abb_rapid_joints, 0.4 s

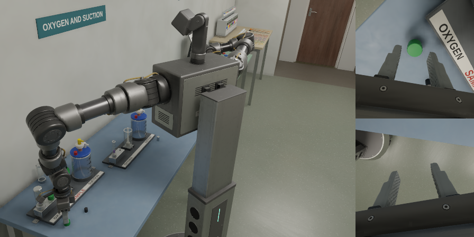R joints 112 66 -121 135 -76 -1 -72, 358 -399 284, 0 0 -100, 75 -66 0, 52. L joints 72 89 -138 105 -25 -14 -15, 181 586 45, 0 0 -100, 92 -39 0, 44. Torso joints 885. Base. Camera -844 939 1052, 65 -61 -46, -67 -74 6
T_ROB_R: MoveAbsJ [112.5,65.6,-120.9,134.8,-76.5,-0.5,-71.9], vmax, fine, tool0;
T_ROB_R: g_MoveTo 52.1;
T_ROB_L: MoveAbsJ [72.0,88.8,-138.0,104.9,-25.0,-13.7,-15.3], vmax, fine, tool0;
T_ROB_L: g_MoveTo 43.7;
Set_torso [885.5];
Set_base [0.0,0.0,0.0];

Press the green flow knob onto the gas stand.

T_ROB_R: MoveAbsJ [112.4,65.6,-120.9,134.7,-76.4,-0.5,-71.8], vmax, fine, tool0;
T_ROB_L: MoveAbsJ [69.5,85.8,-139.2,102.8,-21.0,-13.3,-14.1], vmax, fine, tool0;
